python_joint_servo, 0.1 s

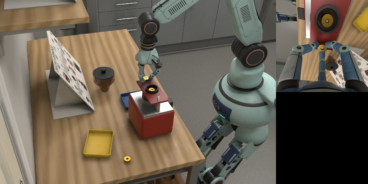R joints 11 11 107 2 53 10, 424 -81 217, 0 0 -100, 93 -37 0, 20, tips 0 -17 146, 16 10 147, -15 9 146. Torso joints 262. Base. Camera 895 928 1002, -31 -73 -61, -92 38 2
arm.servo_j([0.187, 0.194, 1.874, 0.030, 0.927, 0.176])
arm.gripper.move(0.020)
arm.move_thumb(0.000, -0.017, 0.146)
arm.move_index(0.016, 0.010, 0.147)
arm.move_middle(-0.015, 0.009, 0.146)
torso.move(0.262)
base.move(0.000, 0.000, 0.000)

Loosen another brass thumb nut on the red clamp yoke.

arm.servo_j([0.187, 0.193, 1.876, 0.031, 0.924, -0.348])
arm.gripper.move(0.005)
arm.move_thumb(0.000, -0.007, 0.141)
arm.move_index(0.002, 0.000, 0.139)
arm.move_middle(-0.002, 0.003, 0.139)
